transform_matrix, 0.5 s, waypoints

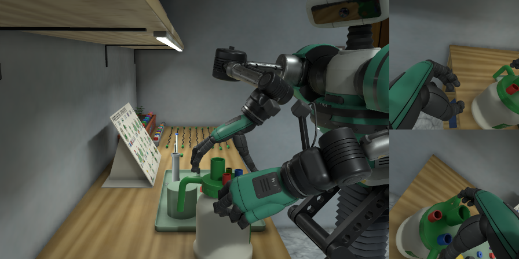R 415 99 215, 1 -4 -100, 97 -26 2, 96, tips 15 -23 118, 22 118 116, 4 116 119, -12 116 117, -27 110 98. L 435 283 212, -4 -73 -69, -100 -1 7, 27, tips 15 -26 124, 24 -68 125, 6 -68 125, -10 -41 66, -21 -39 60. Base. Camera 622 859 474, -17 -96 -20, -98 17 1
right matrix: 0.261 0.965 0.006 0.415 0.965 -0.260 -0.041 0.099 -0.038 0.017 -0.999 0.215; gripper: 0.096; thumb: 0.015 -0.023 0.118; index: 0.022 0.118 0.116; middle: 0.004 0.116 0.119; ring: -0.012 0.116 0.117; little: -0.027 0.110 0.098
left matrix: 0.057 -0.998 -0.038 0.435 -0.688 -0.012 -0.726 0.283 0.724 0.068 -0.687 0.212; gripper: 0.027; thumb: 0.015 -0.026 0.124; index: 0.024 -0.068 0.125; middle: 0.006 -0.068 0.125; ring: -0.010 -0.041 0.066; little: -0.021 -0.039 0.060
base: 0.000 0.000 0.000

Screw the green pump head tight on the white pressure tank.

right matrix: -0.730 0.683 0.005 0.415 0.682 0.730 -0.042 0.098 -0.032 -0.028 -0.999 0.215; thumb: 0.015 -0.023 0.117; index: 0.021 0.117 0.118; middle: 0.004 0.117 0.119; ring: -0.012 0.117 0.116; little: -0.028 0.114 0.095
left matrix: 0.059 -0.997 -0.040 0.434 -0.694 -0.012 -0.720 0.283 0.717 0.071 -0.693 0.211; index: 0.024 -0.068 0.126
base: 0.000 0.000 -0.001
